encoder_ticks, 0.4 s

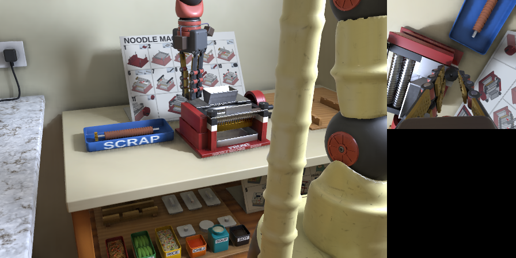R joints -11 10 24 86 -1 61 -108, 603 110 134, -1 -1 -100, 87 49 -1, 26. Torso joints 120. Camera -359 430 432, 87 -30 -38, -32 -95 0
1923,2162,2321,3022,2042,2737,816,26,120

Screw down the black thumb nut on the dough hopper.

1924,2164,2321,3019,2045,2745,1438,21,120
